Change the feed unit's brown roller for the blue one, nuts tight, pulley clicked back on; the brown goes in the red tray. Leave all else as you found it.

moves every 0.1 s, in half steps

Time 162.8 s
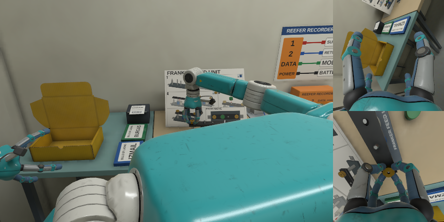C523 R528615484500600499406500466020t500483623i517500622m500517623r483500623e580567435 L410588382538536585586519453126t500573623i573500623m500427623r427500623e415624299

R499496499500592500500
R500496497501560501500
R501496499
R501496496500506500500i483500492m500485493r513500493
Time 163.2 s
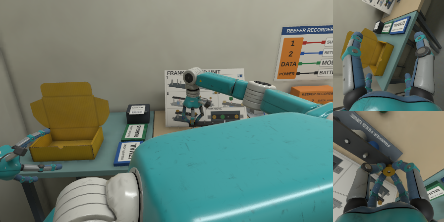C523 R528615485500600500400500509021t500482623i520500623m500516623r485500623e580567435 L410588383538537585586519453126t500573623i573500623m500427623r427500623e415624299

hold
R500496494499504499500t500513493i479500489m501483491r515500491
R500496494500520500500t500516491i475500486m501479488r519500489
R500496494500538500500m501479487r519500488
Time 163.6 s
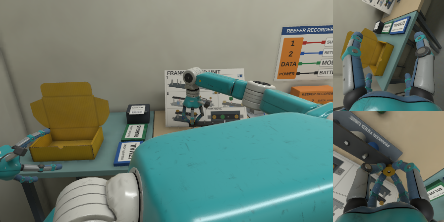C523 R528615485500600500401500516020t500483623i519500623m500516623r485500622e580567435 L410588383538536585586519453126t500573623i573500623m500427623r427500623e415624299

R500496494500546500500t500516491i475500485m501479487
R498496496500546500500t500512494i481500490m501483491r515500492
R500496497500530500500t500504499i495500498m500494498r506500498
Rt500499500i503500501m500501500r501500500
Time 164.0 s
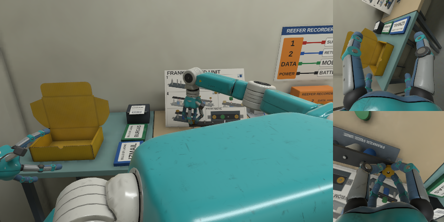C523 R528615484500600500410501543020t500483623i517500622m500516622r483500622e580567435 L410588382538536585586519453126t500573623i573500623m500427623r427500623e415624299

Rt500498500i504500501m500503500r499500500
Rt500497499i505500500m500504500r498500499
Rt500496500i506500500m500504500r497500499
Rt500495500m500506500r493500499
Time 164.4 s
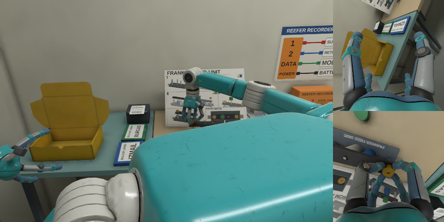C523 R528615484500600500410501544027t500479623i522500623m500520623r481500622e580567435 L410588382538536585586519453126t500573623i573500623m500427623r427500623e415624299

Rr494500500
Rm500504500r495500501
Rr498500501
hold
hold
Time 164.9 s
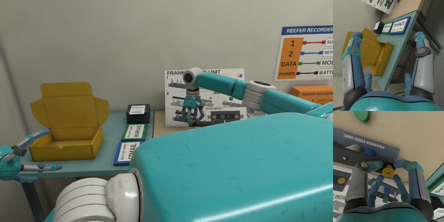C523 R528615484500600499410501544036t500475623i525500623m500525623r475500623e580567435 L410588382538536585586519453126t500573623i573500623m500427623r427500623e415624299

R501478499
R503460500501500501500
R518460501506494503500
R537472501513484504500
